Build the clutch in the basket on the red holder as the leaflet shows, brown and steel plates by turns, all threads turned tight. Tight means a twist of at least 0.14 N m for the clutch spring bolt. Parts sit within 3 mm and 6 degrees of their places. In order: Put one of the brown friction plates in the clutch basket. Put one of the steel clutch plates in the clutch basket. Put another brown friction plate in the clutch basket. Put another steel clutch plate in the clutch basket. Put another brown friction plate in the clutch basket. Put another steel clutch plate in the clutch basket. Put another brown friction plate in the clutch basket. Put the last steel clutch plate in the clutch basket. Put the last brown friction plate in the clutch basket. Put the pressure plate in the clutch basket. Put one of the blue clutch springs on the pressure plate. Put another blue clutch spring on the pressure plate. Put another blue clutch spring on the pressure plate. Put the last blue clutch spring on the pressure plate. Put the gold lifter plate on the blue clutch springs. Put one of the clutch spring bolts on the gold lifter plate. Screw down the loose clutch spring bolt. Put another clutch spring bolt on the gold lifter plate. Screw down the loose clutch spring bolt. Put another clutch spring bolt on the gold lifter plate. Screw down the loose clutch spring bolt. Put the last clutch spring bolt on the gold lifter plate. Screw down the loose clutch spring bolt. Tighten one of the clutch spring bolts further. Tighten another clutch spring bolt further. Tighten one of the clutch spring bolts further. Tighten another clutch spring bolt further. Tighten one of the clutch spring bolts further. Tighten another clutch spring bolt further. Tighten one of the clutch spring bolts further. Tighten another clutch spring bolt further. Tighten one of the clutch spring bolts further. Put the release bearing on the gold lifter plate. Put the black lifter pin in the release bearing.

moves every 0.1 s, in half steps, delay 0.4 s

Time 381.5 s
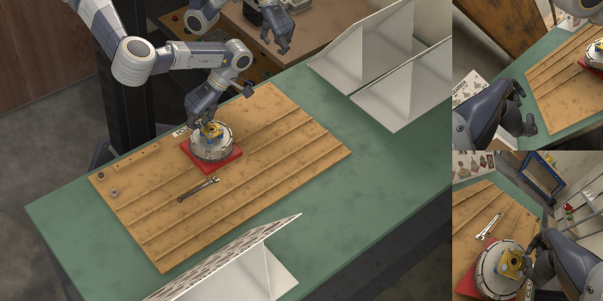C550 R490798524496600499415496447000t514536606i519554608m507545562r489543556l478542551e450725508 L543775582500600499439500579024t516480606i516426608m506456574r490460566l478461559e488782630

R503488495500456500500t500495500i499505500e499470494
R503488495500418500500t502496500i499507500m500499505r500498503l500498504e495458488
R503492495500402498500t503498500m500498507r501497504l500499503e484454482
R502496492500400498500i500503499m499498507r500498506l501498506e471462477
R504498493500400500500t502500500m499500506l501500503
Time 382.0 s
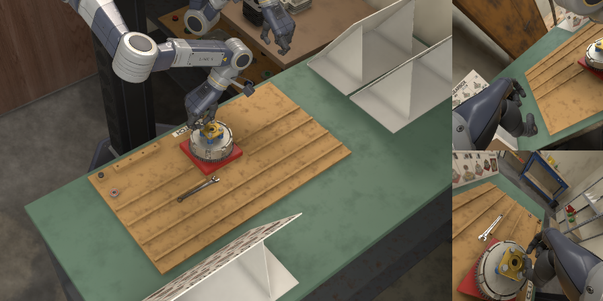C550 R490797523497600498417496445002t513534606i518557608m507545562r489543556l478542551e451721508 L543775582500600500439500579024t516480606i516426608m506456574r490460566l478461559e488782630

R504500493500398500500m500500505l500500503
R504500493500398498500m500500502r500500502l500500502e445446472
R504498493500400498500m500500502e438438475
R505498495500400500500r500500502e420462473
R505500495500398498500r500500502l501500501e400482472
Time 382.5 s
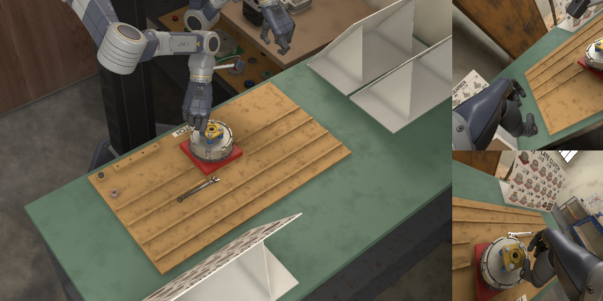C550 R492796521499600497490497401008t516530606i518563608m506543571r490540562l478540556e445710503 L543775582500600499439500579024t516480606i516426608m506456574r490460566l478461559e488782630

R506498493500398498500
R506498493500398498500l500499501
R508498494500398498500l500499501
R507496496502400499500
R508496494502400499500e533462516
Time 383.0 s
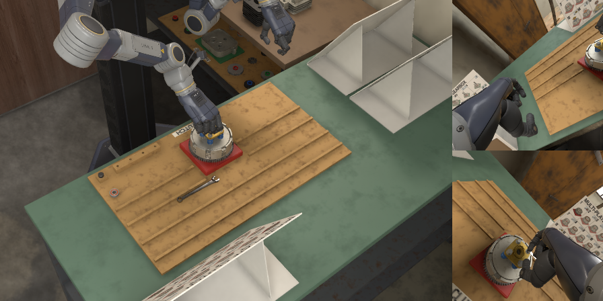C550 R494796519502600498583497444008t517530606i518564608m506543574r490540565l479540559e426699495 L543775582500600499439500579024t516480606i516426608m506456574r490460566l478461559e488782630

R510496494502398499500e532500506
R507498496502398499500e520536494
R505498495500400500500e515570487
R503498495500400500500e521590489
R502500492500400502500e549580503
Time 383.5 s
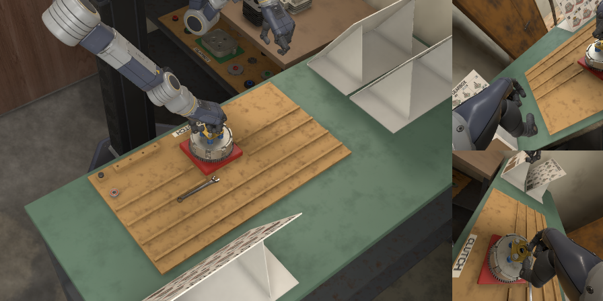C550 R496796518503600501592497538009t517530606i518564608m506543574r490540566l478539560e423685497 L543775582500600500439500579024t516480606i516426608m506456574r490460566l478461559e488782630

R503500495500400502500e579560521
R506500499500406500500e583552530 Le503498497
R506504501500442500500
R501508502500480502500
R500508502
